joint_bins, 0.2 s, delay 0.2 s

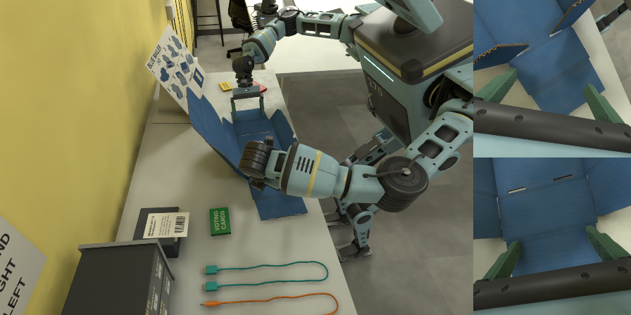R joints 116 51 -105 92 -63 55 -62, 539 -213 818, 0 52 -85, 100 0 0, 106. L joints 108 34 -78 67 -74 96 -100, 566 210 870, -31 -33 -89, -72 69 -1, 110. Torso joints 374. Base. Camera 748 733 1527, -11 -70 -70, -98 18 -3

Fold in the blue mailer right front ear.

128 128 128 128 128 128 128 246 131 133 118 152 112 120 106 254 128 128 128 128
